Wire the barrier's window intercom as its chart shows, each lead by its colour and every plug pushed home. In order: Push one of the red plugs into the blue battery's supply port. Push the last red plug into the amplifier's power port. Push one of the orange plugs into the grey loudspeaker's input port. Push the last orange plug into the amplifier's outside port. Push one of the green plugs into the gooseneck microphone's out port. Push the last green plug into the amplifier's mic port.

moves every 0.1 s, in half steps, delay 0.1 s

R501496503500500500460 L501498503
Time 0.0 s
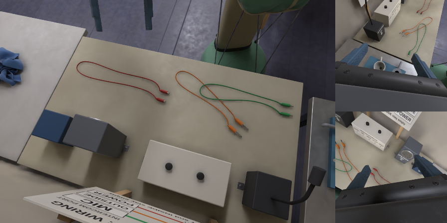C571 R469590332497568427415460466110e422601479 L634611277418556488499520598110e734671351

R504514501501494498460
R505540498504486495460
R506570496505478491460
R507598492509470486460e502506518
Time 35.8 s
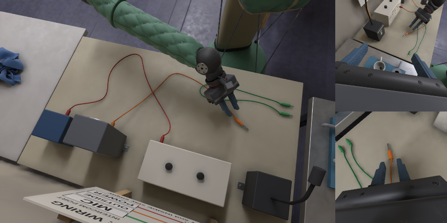C571 R549669305548567443424500435029e424618413 L634611277418556488499520598110e734670352

R504498501
R512508489500496500500
R522518478500492500500
R528522474500492500500
R525522477500494500500
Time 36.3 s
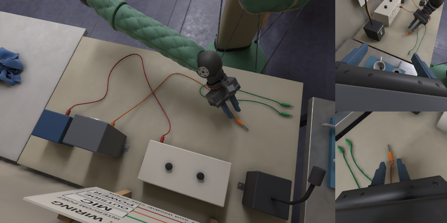C571 R552672302550567445426500433029e426621407 L634611277418556488499520598110e734670352

R518518485500496500500
R513512492
R510508495
R508504496
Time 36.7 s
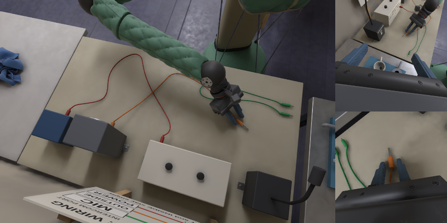C571 R555676298551567447428500431029e427623402 L634611277418556488499520598110e734670352

hold
R502498501
R502498501500500500472
hold
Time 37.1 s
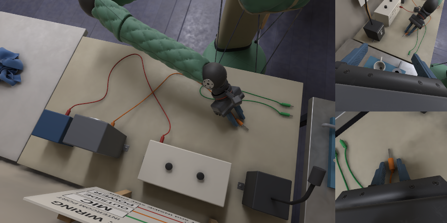C571 R556677298551567447428500431029e428623402 L634611277418556488499520598110e734670352

hold
hold
hold
hold
R493468502500504500500
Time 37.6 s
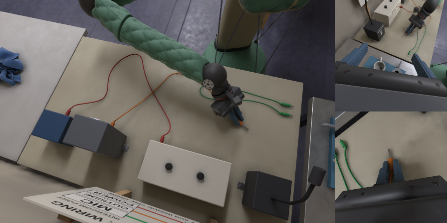C571 R556677297551567447428500431013e428623402 L634611277418556488499520598110e734670352

R483440500500510500500
R456428498500526500500
R427434496500542500500
R409456494500552500500
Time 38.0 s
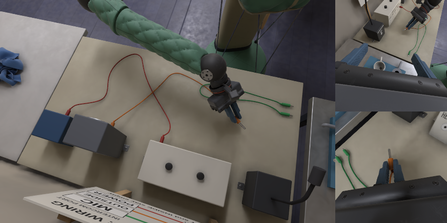C571 R546664297541567438416501445013e425619408 L634611277418556488499520598110e734670352

R401476493499556502500
R401490493499556502500
R398494494499560502500
R398496496500560500500
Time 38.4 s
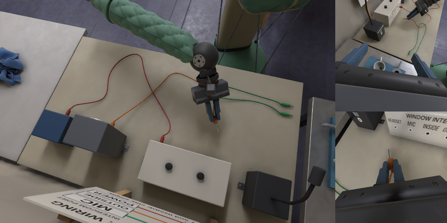C571 R525661295512567427401500484013e422617417 L634611277418556488499520598110e734670352

R399498497500558500500
R406502491499552502500e500496494
R419508483499544502500
R443516474499528502500
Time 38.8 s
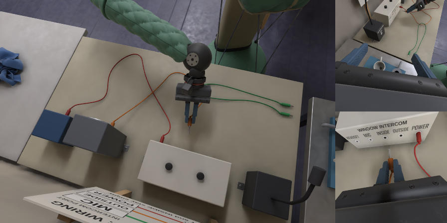C571 R506661294487567427402501518013e422615420 L634611277418556488499520598110e734670352

R462526468501516503500
R481522470502508501500
R492514480
R499504491
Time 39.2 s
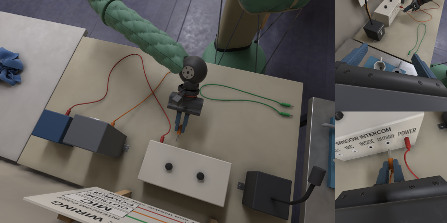C571 R499666287479568430404500529013e423617416 L634611277418556488499520598110e734670352

hold
hold
hold
hold
R501496496497500501500
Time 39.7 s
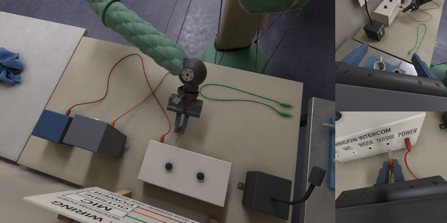C571 R499667286479568430404500529013e423617415 L634611277418556488499520598110e734670352

R499496491
R498498489
R498496489500498500500
R499496491
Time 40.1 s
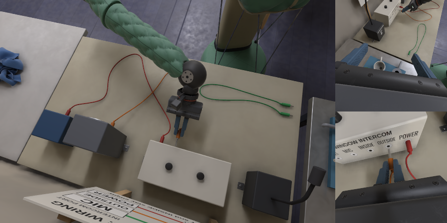C571 R498667284479567429404500529013e423618414 L634611277418556488499520598110e734670352

R499496491
R499496491
R499496491
R498496493
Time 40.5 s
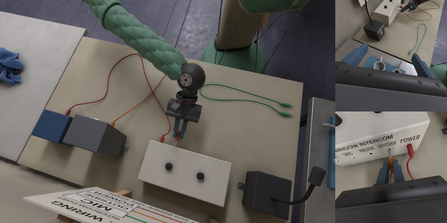C571 R498667282479567429404500528013e423618413 L634611277418556488499520598110e734670352

R499496491
R499496491497500501500
R499496491
R499496491
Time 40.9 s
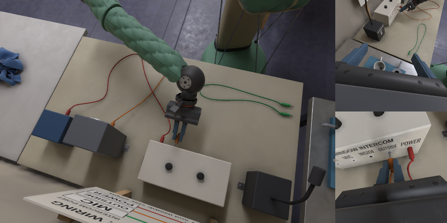C571 R497667280478567429404500529013e424618412 L634611277418556488499520598110e734670352

R498496489
R498496489
R498496489
R496496486
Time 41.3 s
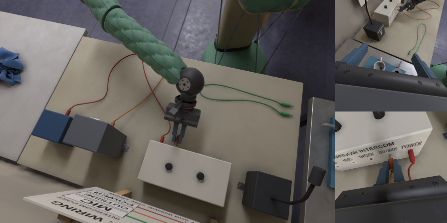C571 R496667278479567429404500528013e424619411 L634611277418556488499520598110e734670352

R497496484
R496496482
R497498484498500499500
R496498486
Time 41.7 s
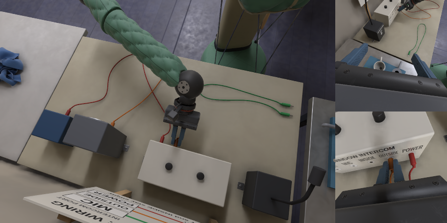C571 R496667276479567429404500529013e424619410 L634611277418556488499520598110e734670351

R496498486
hold
hold
R498498489497500501500
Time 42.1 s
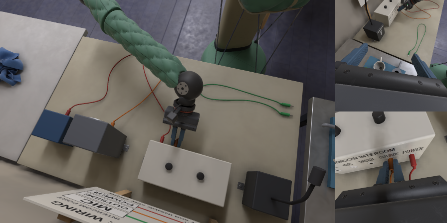C571 R495667275479568430404500529013e425619409 L634611277418556488499520598110e734670351

hold
hold
R499498496
R501498504
R502498505
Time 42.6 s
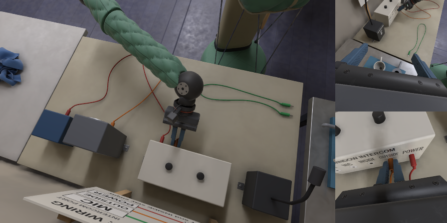C571 R495667275479568429404500529013e425619409 L634611277418556488499520598110e734670351

hold
hold
hold
hold
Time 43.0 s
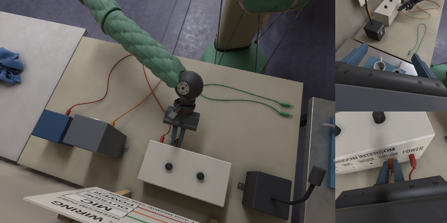C571 R495667275479567429404500529013e424619409 L634611277418556488499520598110e734670352

R502498505500498500516
hold
R503498503
hold
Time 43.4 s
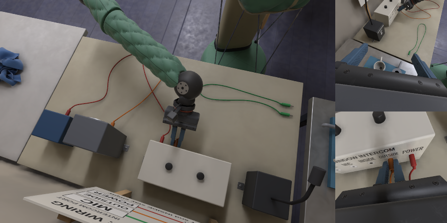C571 R496667276479567429404500528029e424619410 L634611277418556488499520598110e734670352

hold
hold
R506472519
R518450538500498500500
R548442551500482500500
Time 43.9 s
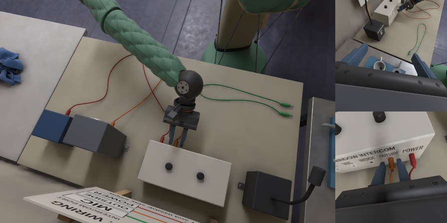C571 R496664278479567429404500528029e424618412 L634611277418556488499520598110e734670351

R578448555500466500500
R597464549500452500500
R606484537500446500500
R610496530500442500500
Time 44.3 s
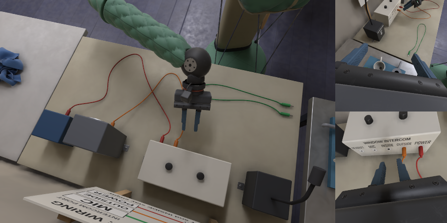C571 R510656287495567426400500507029e423616416 L634611277418556488499520598110e734670352

R611500528501440498500
R608500529501442498500e508504471
R610500530499440497500e510506465
R608500531498440499500e513508458
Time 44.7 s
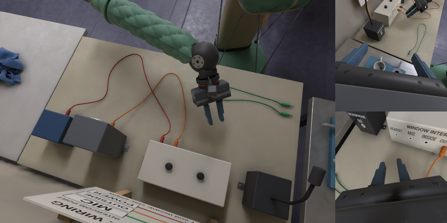C571 R536656294530567432408500460029e424617412 L634611277418556488499520598110e734670352

R605502532500442500500
R607502533501442498500
R607502533501442498500
R605504532500442500500
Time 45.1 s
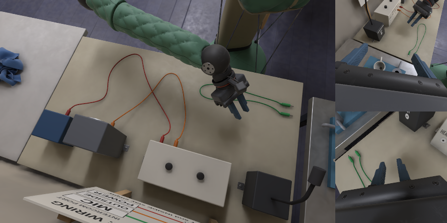C571 R558657300555567451433500425029e428619401 L634611277418556488499520598110e734670351

R605506534500442500500e540518414
R596514529501450498500e541520419
R590522523499460497500e544530422
R569532514500474500500e540528433
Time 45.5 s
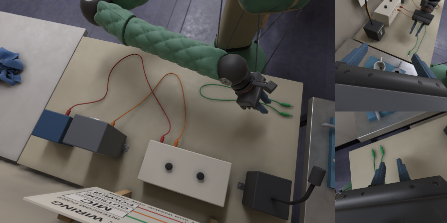C571 R577659306569567473463500407029e433622389 L634611277418556488499520598110e734670351

R547536504500488500500
R532528499
R522520499
R510508501500500500500
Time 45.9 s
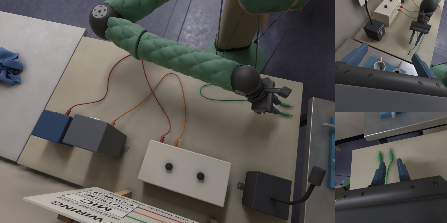C571 R589667306572567482475500403029e440627378 L634611277418556488499520598110e734670351

R504502501
hold
hold
R517508500
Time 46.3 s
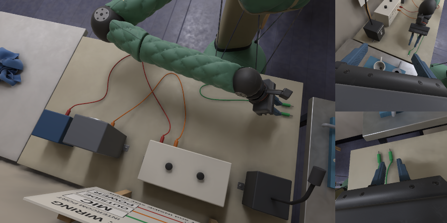C571 R590668306572567482475501403029e440627377 L634611277418556488499520598110e734670351

R531520496
R536526494497502501500
R534524495
R526518498
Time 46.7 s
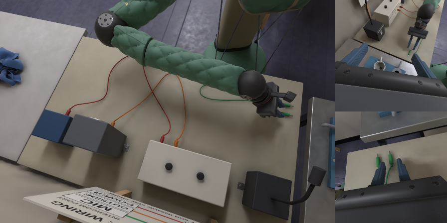C571 R596673305572567481475500403029e445631372 L634611277418556488499520598110e734670351

R517512500
R511508500
R508504501
hold
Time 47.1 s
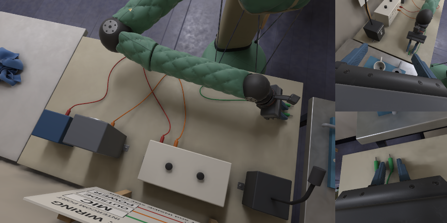C571 R599676304572567481474499403029e446633370 L634611277418556488499520598110e734670351

hold
R501498503500500500472
hold
hold
hold
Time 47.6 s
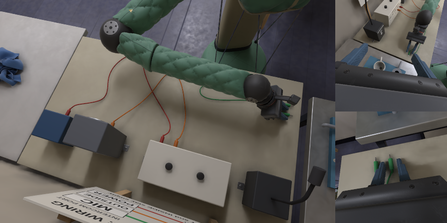C571 R599677304572567481474500403029e446633370 L634611277418556488499520598110e734670351

hold
hold
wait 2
R501470498500506500500
R497444490500514500500
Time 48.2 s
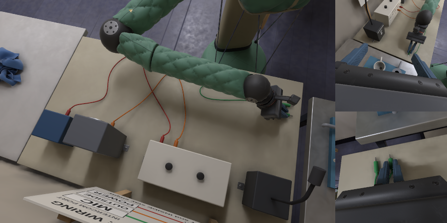C571 R599675304572567480473500404011e446632370 L634611277418556488499520598110e734670351

R489430477500528500500e500470494
R484436467500542500500e500474494
R480452459499550502500
R479474457499552502500
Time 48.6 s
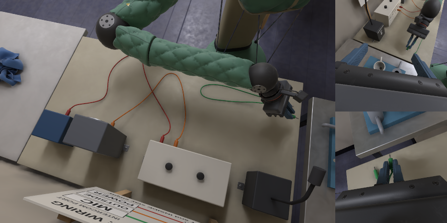C571 R596663298565567464452500412011e445627370 L634611277418556488499520598110e734670351

R475488455500554500500
R473492455498556499500
R472496459497556501500
R474496459499556502500e531518464
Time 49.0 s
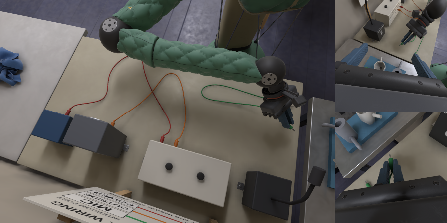C571 R590661288546567441421500438011e447629367 L634611277418556488499520598110e734670351

R473498461499554502500e535512461
R473498461499554502500
R473498463499556502500
R473498463499556502500
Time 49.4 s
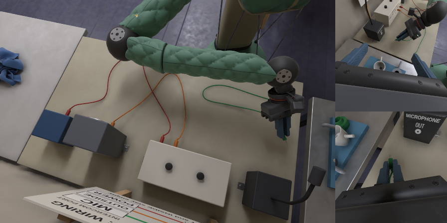C571 R584660279520567428404500474011e454632361 L634611277418556488499520598110e734670351

R471498462500556500500
R471500462502554501500e552514454
R473506463501546503500e548510459
R476512460499538502500e543514466
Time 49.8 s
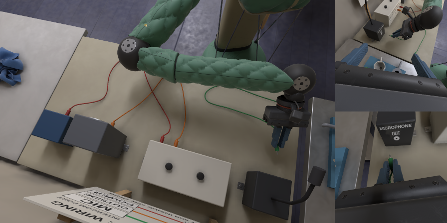C571 R577661271491567426401500513011e463635352 L634611277418556488499520598110e734670351

R480518459499526502500e531516477
R483522462499514502500e522516486
R490520473e513514494
R494514481500500500500e508510496
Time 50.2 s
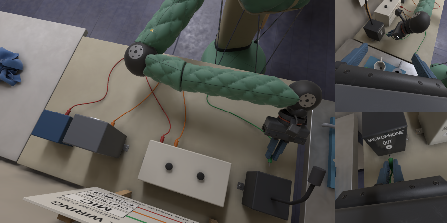C571 R573665262478566429404499529011e468637348 L634611277418556488499520598110e734670351

R499504491
hold
hold
hold
R500498500
